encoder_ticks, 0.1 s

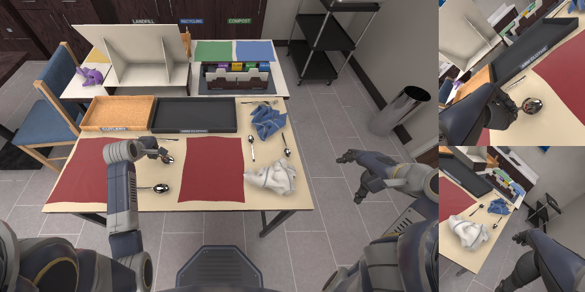R joints 98 16 -50 131 41 -108 -22, 319 -358 222, 0 0 -100, 100 0 0, 96, tips 15 -12 123, 21 106 124, 4 106 125, -13 107 122, -28 104 102. L joints 3 6 9 97 7 -66 -13, 491 255 56, 0 0 -100, -100 -1 0, 0, tips 15 -44 123, 21 -52 125, 4 -51 124, -12 -50 122, -28 -52 110. Torso joints 707. Base. Head 0 56. Camera 103 0 706, 56 0 -83, 0 -100 0
3166,2235,1483,3543,2511,825,1798,96,15,-12,123,21,106,124,4,106,125,-13,107,122,-28,104,102,2084,2120,2149,3147,2125,1292,1906,0,15,-44,123,21,-52,125,4,-51,124,-12,-50,122,-28,-52,110,707,0,0,2048,2048,2686

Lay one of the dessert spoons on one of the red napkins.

3166,2235,1483,3543,2511,825,1798,96,15,-12,123,21,106,124,4,106,125,-13,107,122,-28,104,102,2045,2123,2120,3165,2083,1277,1979,0,16,-54,119,20,-45,122,4,-49,123,-12,-47,122,-28,-49,109,707,0,0,2048,2047,2686
